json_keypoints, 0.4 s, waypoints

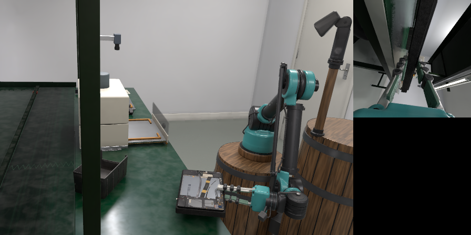R 40 520 60, 86 50 -4, 3 2 100, 24. Camera -478 1363 680, 64 -69 -34, -71 -69 8
{"arm": {"points": [-63.4, 459.5, 64.5, 39.7, 519.1, 38.3, 40.9, 520.2, 81.9]}}

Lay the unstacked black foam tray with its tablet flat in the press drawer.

{"arm": {"points": [71.9, 434.9, 189.7, 167.0, 497.8, 151.0, 170.6, 501.2, 170.4]}}
